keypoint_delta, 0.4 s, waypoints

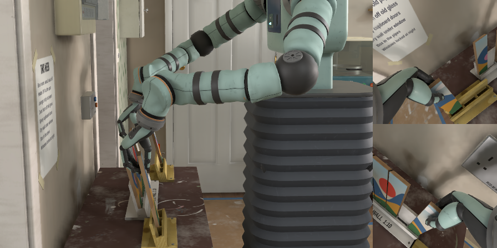R -172 372 1714, 31 93 -18, -95 30 -5, 9, tips 12 28 105, 18 49 105, 4 49 105. L -105 336 1234, 24 94 26, 97 -26 4, 5, tips 13 -29 105, 18 -47 106, 3 -47 105. Base. Camera 531, 0 19 98, 100 0 0

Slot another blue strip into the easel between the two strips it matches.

R488450505506499500493503499t500496500i500504500m500505500 L494474568495501500505499500t501494498i500503499m500503499 B500500500
